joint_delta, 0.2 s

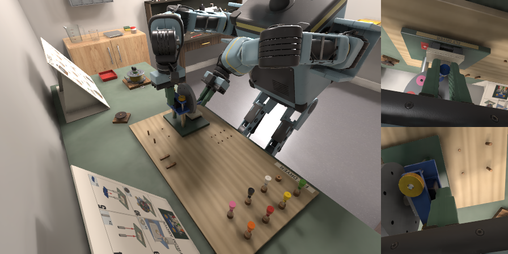R joints 130 10 -98 69 -78 88 -33, 587 -38 135, 1 0 -100, 100 1 1, 0. L joints 133 0 -111 119 53 -90 126, 444 -39 77, 71 1 -71, -2 100 0, 14. Torso joints 382. Base. Camera 856 522 522, -41 -65 -64, -83 55 -3

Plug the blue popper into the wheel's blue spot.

R500501500502501501501500 L500506499494495510488486 B500500500
